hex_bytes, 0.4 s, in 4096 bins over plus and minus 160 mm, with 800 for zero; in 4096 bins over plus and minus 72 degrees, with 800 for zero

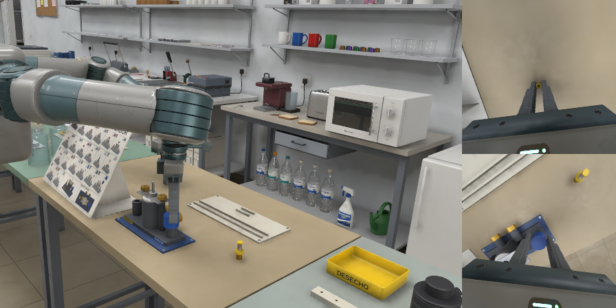R -134 505 1098, 0 100 0, 7 0 -100, 41. L -209 572 1547, -1 100 0, 74 0 67, 15. Base. Camera 590, 1 28 96, 100 -5 0

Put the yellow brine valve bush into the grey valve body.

7E98378207F87F9CDFB97800800800800800800EDC800800800
